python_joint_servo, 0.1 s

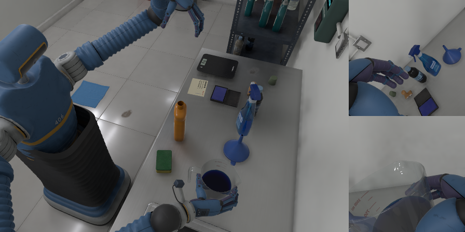R joints 96 47 -78 96 -91 30 -106, 876 -84 140, 3 91 -42, 100 -4 -1, 112, tips 15 -19 141, 23 109 141, 6 108 142, -11 105 138. L joints 119 52 -53 105 86 -116 48, 590 331 431, 0 0 -100, -100 0 0, 116, tips 15 27 139, 23 -111 142, 6 -111 142, -11 -111 137. Torso joints 230. Camera 859 -459 939, -22 59 -78, 94 35 1
right.servo_j([1.672, 0.827, -1.360, 1.671, -1.586, 0.518, -1.846])
right.gripper.move(0.112)
right.move_thumb(0.015, -0.019, 0.141)
right.move_index(0.023, 0.109, 0.141)
right.move_middle(0.006, 0.108, 0.142)
right.move_ring(-0.011, 0.105, 0.138)
left.servo_j([2.084, 0.916, -0.918, 1.824, 1.496, -2.017, 0.834])
left.gripper.move(0.116)
left.move_thumb(0.015, 0.027, 0.139)
left.move_index(0.023, -0.111, 0.142)
left.move_middle(0.006, -0.111, 0.142)
left.move_ring(-0.011, -0.111, 0.137)
torso.move(0.230)

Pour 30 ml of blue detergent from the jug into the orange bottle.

right.servo_j([1.706, 0.829, -1.331, 1.686, -1.464, 0.588, -1.931])
right.gripper.move(0.097)
right.move_thumb(0.017, 0.018, 0.147)
right.move_index(0.022, 0.074, 0.142)
right.move_middle(0.006, 0.084, 0.141)
right.move_ring(-0.010, 0.097, 0.139)
left.servo_j([2.081, 0.918, -0.919, 1.827, 1.496, -2.016, 0.835])
torso.move(0.231)
